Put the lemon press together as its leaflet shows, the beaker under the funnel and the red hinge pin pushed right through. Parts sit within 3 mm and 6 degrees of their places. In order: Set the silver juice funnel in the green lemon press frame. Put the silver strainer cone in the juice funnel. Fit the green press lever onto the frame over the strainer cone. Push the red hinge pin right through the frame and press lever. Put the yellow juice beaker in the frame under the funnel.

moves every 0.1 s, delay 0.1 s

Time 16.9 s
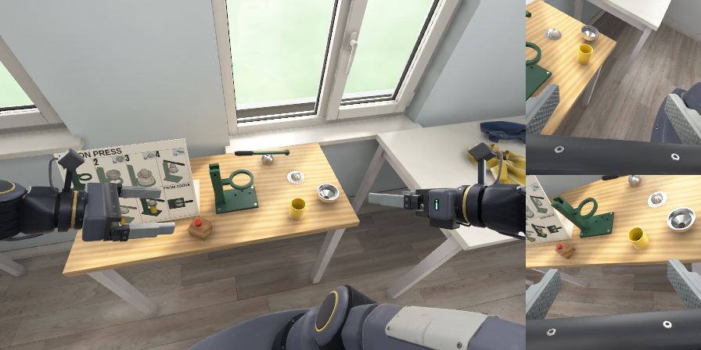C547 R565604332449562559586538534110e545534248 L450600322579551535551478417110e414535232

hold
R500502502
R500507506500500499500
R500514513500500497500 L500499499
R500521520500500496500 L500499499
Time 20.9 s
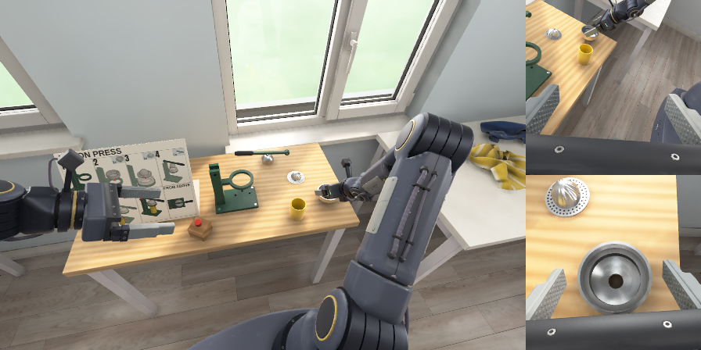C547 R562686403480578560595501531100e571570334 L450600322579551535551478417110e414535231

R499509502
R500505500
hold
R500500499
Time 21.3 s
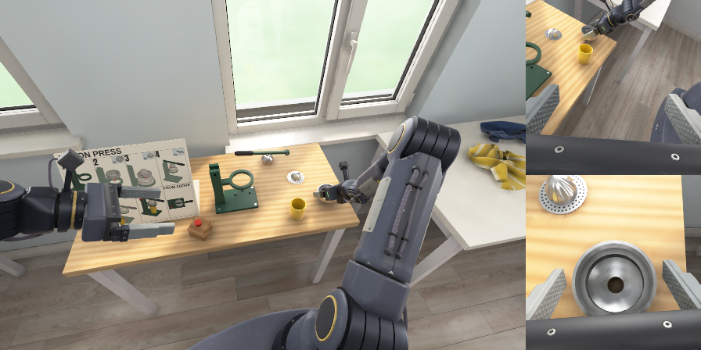C547 R562689404480578560595500531100e570572336 L450600321579551535551478417110e414535231

R500499499500500499460
R500499499500500499460
R500499499500500500460
R500499499500500500460
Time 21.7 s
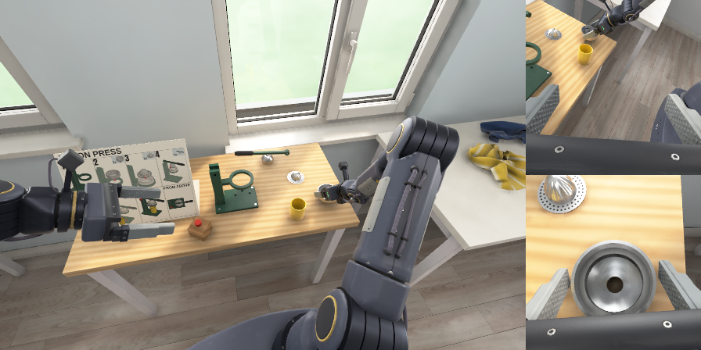C547 R562689404481578560595500531083e570572337 L450600322579551535551478417110e414535231

R500499499500500500490
R500499499500500500490
R499499499500500500490
hold
hold
R500499499
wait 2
R499496499
R498491499
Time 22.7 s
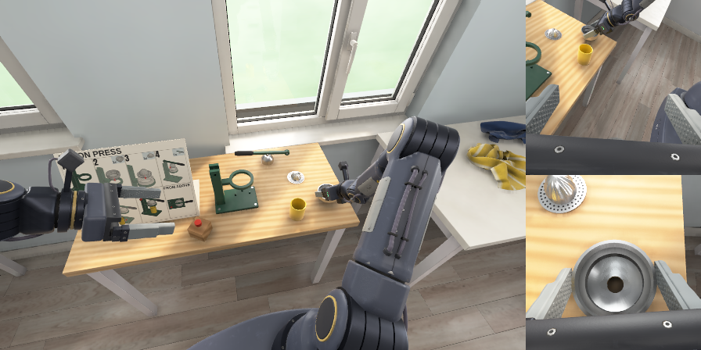C547 R562689404481578559595500531082e570572336 L450600322579551535551478417110e414535231

R494483499500499500500
R488476498500497500500
R479467497501495500500
R473462496501493500500
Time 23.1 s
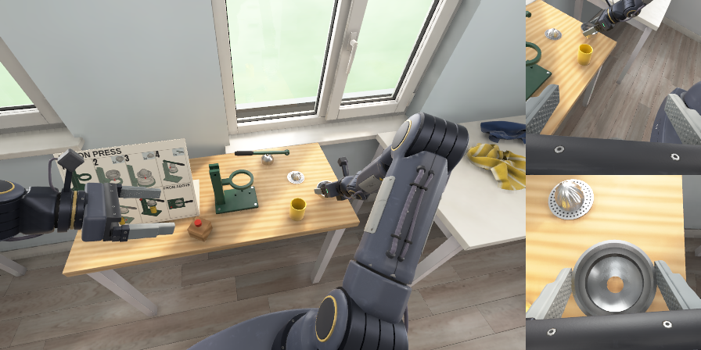C547 R559681404479578559594500534082e569565331 L450600321579551535551478417110e414535231

R468459495500492500500
R464458495500491500500
R462461495500491500500
R461465495499491500500
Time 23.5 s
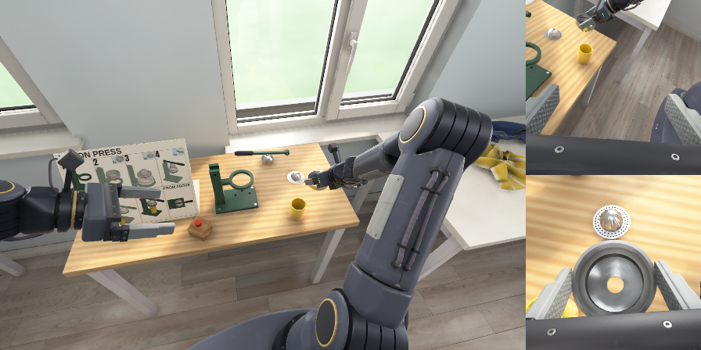C547 R545664403473578556589499545082e562553324 L450600322579551535551478417110e414535231

R457471495499491500500
R453479494500491500500
R450488493500491500500
R448494493500491500500
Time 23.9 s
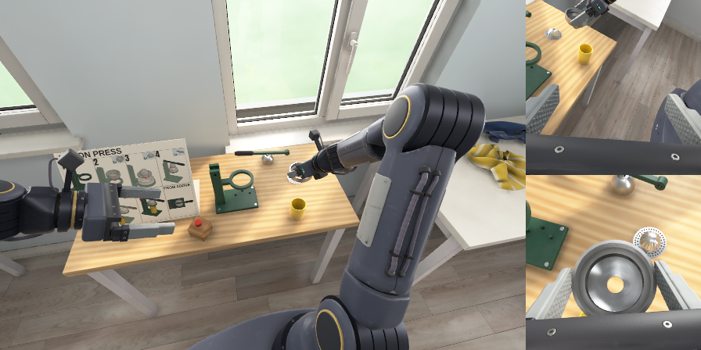C547 R525653401465578552582499557082e551547320 L450600322579551535551478417110e414535231

R446498493500491500500
R445499493500491501500
R448499494500492501500
R449499494500492500500
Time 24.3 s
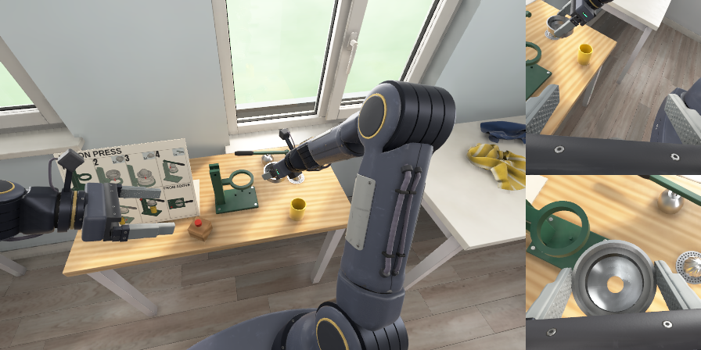C547 R502653398458578546574500567082e541548323 L450600322579551535551478417110e414535231

R459499495501493500500
R469499496501495500500
R481500498500497500500
R490499499500498500500
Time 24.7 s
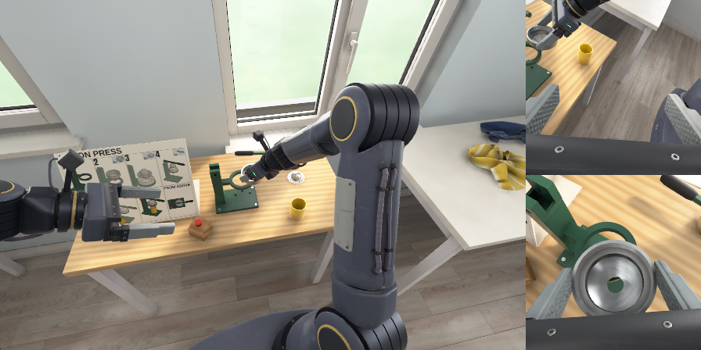C547 R485653396455578543568499574082e533549324 L450600321579551535551478417110e414535231

R496500499
hold
hold
hold
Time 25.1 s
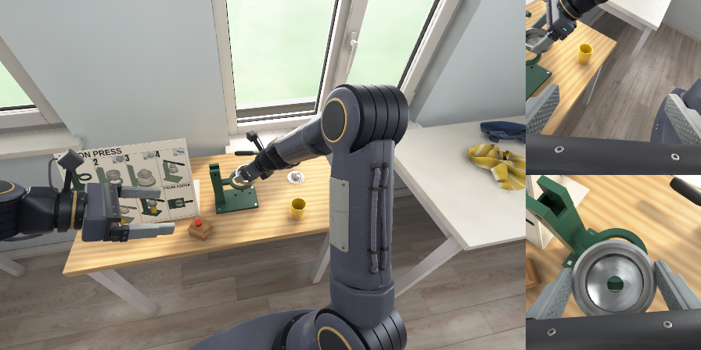C547 R484654397454578542567499574082e533549324 L450600321579551535551478417110e414535231

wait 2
R501499500
hold
R501499499
hold
R501499499
hold
R499500501
